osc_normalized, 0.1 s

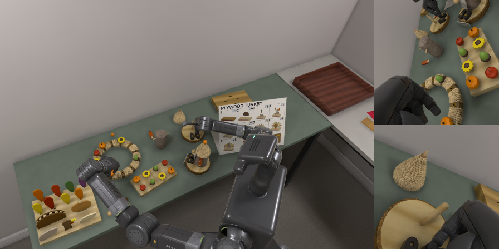R 353 -495 53, 2 -1 -100, 37 -93 1, 0, tips 13 43 124, 17 50 125, 7 44 68, -9 40 60, -21 40 54. L 595 16 188, 17 -5 -98, 23 97 0, 18, tips 15 -24 124, 15 -70 125, 6 -44 74, -10 -40 66, -22 -39 60. Base. Camera 101 588 1374, 18 -63 -75, -93 -36 7

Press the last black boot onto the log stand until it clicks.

[-0.003, -0.004, -0.011, 0.000, 0.000, 0.000, 1.00, 0.000, 0.000, 0.000, 0.000, 0.000, 0.000, 0.000, 0.000, -0.006, -0.006, 0.005, -0.010, -0.005, 0.001, -0.007, -0.002, 0.001, 0.001, -0.002, -0.003, 0.000, 0.64, 0.000, 0.000, 0.000, 0.000, 0.000, 0.000, 0.000, 0.000, 0.000, 0.000, 0.000, 0.000, 0.000, 0.000, 0.000, 0.000, 0.000, 0.000]
